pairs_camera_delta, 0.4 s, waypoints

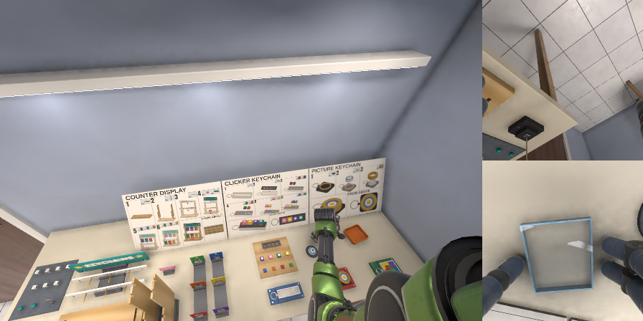R 395 364 944, 0 73 68, -84 37 -40, 67, tips 0 -43 145, 12 41 146, -12 41 147. L -583 648 443, -33 72 61, -49 42 -76, 126, tips 0 75 145, 12 -74 147, -12 -74 147. Base. Camera 1751, 0 -72 -69

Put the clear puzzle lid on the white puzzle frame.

R: position x=+0 y=+1 z=+1 rotation rx=+0.1 ry=+0.0 rz=+0.0 grip=-10 thumb thumb_x=+0 thumb_y=+5 thumb_z=+0 index index_x=+0 index_y=-5 index_z=+0 middle middle_x=+0 middle_y=-5 middle_z=+0 | L: position x=+0 y=+0 z=+0 | base forward=+0 left=+0 turn_left=+0.0
